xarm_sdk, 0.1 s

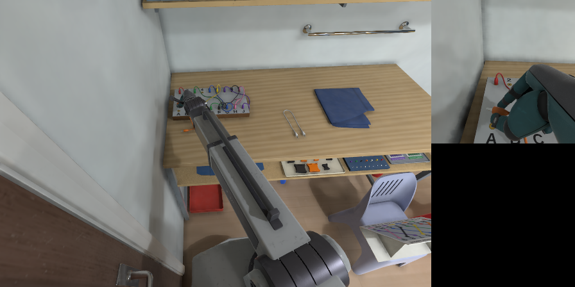R 790 280 926, 32 53 -79, 93 -32 16, 0, tips 17 38 122, 16 61 122, 7 33 75, -8 30 67, -17 31 60. Base. Head -5 53. Camera 28 166 1606, 60 -5 -80, -8 -100 0
arm.set_servo_cartesian([790.2, 280.2, 926.3, 168.8, -36.8, 77.7])
arm.set_gripper_position(0)
arm.move_thumb(16.6, 37.6, 122.5)
arm.move_index(16.0, 60.6, 122.0)
arm.move_middle(7.0, 33.1, 75.2)
arm.move_ring(-7.9, 29.6, 67.4)
arm.move_little(-17.1, 30.7, 59.9)
base.move(0.0, 0.0, 0.0)
head.move(-4.6, 53.2)

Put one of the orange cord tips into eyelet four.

arm.set_servo_cartesian([801.9, 272.8, 931.6, 170.6, -31.8, 82.9])
arm.move_thumb(16.9, 45.4, 119.9)
arm.move_index(17.0, 55.9, 120.8)
arm.move_middle(7.0, 33.3, 75.0)
arm.move_ring(-8.5, 29.7, 66.8)
arm.move_little(-16.2, 30.8, 61.4)
base.move(0.0, 0.3, 0.0)
